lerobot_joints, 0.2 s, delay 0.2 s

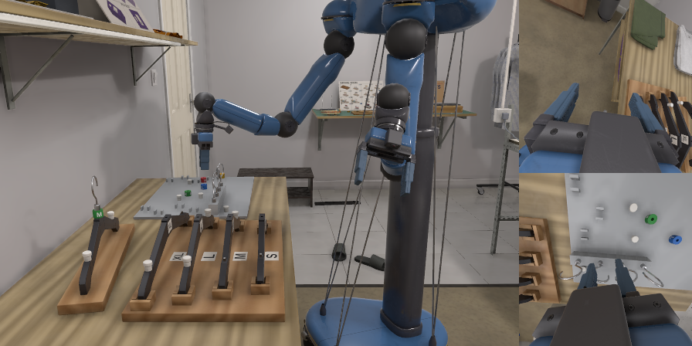R joints -5 32 83 0 -111 7, 621 -174 163, 6 0 -100, -4 -100 0, 36. L joints 52 0 140 0 -100 25, 335 539 258, 40 50 -77, 91 -31 27, 94. Torso joints 710. Base. Camera 835 1338 528, -26 -93 -25, -96 27 -2
{"right_j1.pos": -4.6, "right_j2.pos": 32.2, "right_j3.pos": 82.5, "right_j4.pos": -0.3, "right_j5.pos": -111.2, "right_j6.pos": 6.8, "right_grip.pos": 38, "left_j1.pos": 51.7, "left_j2.pos": -0.3, "left_j3.pos": 140.1, "left_j4.pos": 0.0, "left_j5.pos": -99.8, "left_j6.pos": 24.7, "left_grip.pos": 100, "t1.pos": 710.2, "forward.pos": 0.0, "left.pos": 0.0, "turn_left.pos": 0.0}

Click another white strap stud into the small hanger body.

{"right_j1.pos": 3.8, "right_j2.pos": 33.8, "right_j3.pos": 71.7, "right_j4.pos": -0.2, "right_j5.pos": -105.3, "right_j6.pos": -1.1, "right_grip.pos": 38, "left_j1.pos": 51.7, "left_j2.pos": -0.3, "left_j3.pos": 140.0, "left_j4.pos": 0.0, "left_j5.pos": -99.7, "left_j6.pos": 24.7, "left_grip.pos": 100, "t1.pos": 710.2, "forward.pos": 0.0, "left.pos": 0.0, "turn_left.pos": 0.0}
